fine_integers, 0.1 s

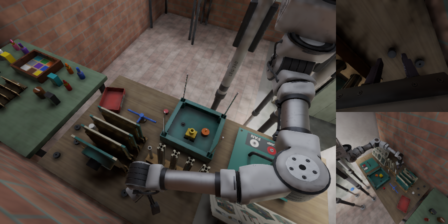R 736 -274 58, -1 0 -100, 94 -34 -1, 44. Base. Camera 795 -175 748, -50 -22 -84, -45 89 3
73639,-27421,5843,-25730,-17974,143,4442,0,0,0

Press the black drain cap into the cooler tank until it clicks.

73718,-27320,4275,-25732,-17962,145,4442,-22,14,0
